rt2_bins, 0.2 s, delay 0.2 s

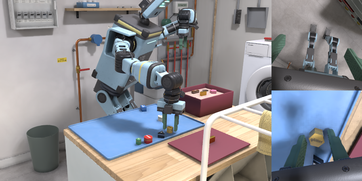R 493 -675 28, 0 0 -100, 100 -6 0, 39. L 342 129 271, 0 0 -100, 0 -100 0, 110. Base. Camera 792 -1782 535, -37 88 -29, 92 39 0

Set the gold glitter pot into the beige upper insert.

0 128 128 128 128 128 128 213 128 128 128 128 128 128 0 128 128 128
